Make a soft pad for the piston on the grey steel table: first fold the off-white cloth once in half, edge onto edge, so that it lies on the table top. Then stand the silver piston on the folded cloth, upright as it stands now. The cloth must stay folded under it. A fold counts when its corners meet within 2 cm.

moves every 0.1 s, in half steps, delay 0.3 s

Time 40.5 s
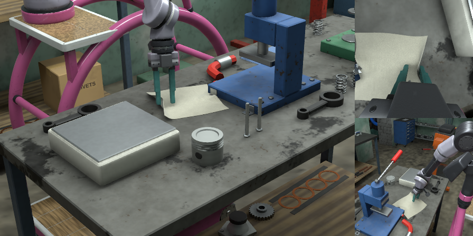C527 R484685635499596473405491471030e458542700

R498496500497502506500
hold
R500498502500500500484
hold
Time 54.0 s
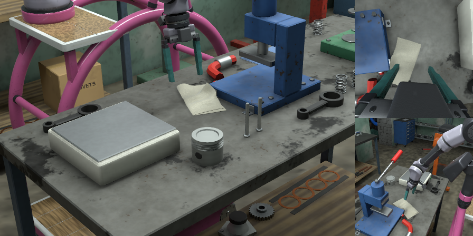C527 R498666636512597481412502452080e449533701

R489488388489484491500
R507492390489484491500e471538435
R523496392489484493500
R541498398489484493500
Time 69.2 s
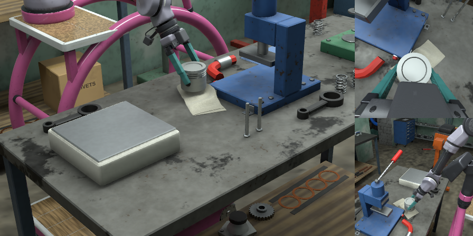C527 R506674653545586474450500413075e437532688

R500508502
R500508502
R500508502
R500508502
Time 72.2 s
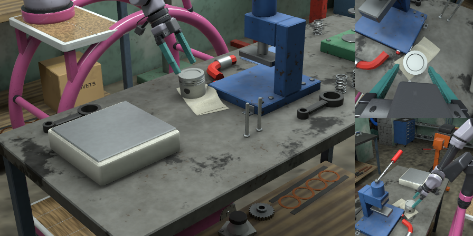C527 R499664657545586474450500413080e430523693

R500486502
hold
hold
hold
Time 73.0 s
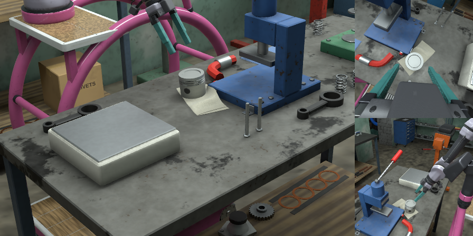C527 R496652659545586474450500413080e423515701

hold
hold
hold
hold
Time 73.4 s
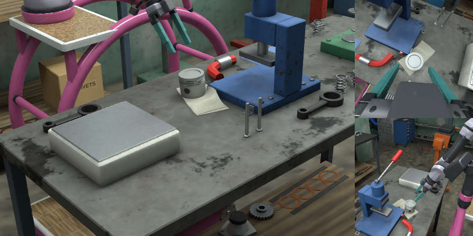C527 R496652659545586474450500413080e423515701

hold
hold
hold
hold
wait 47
done
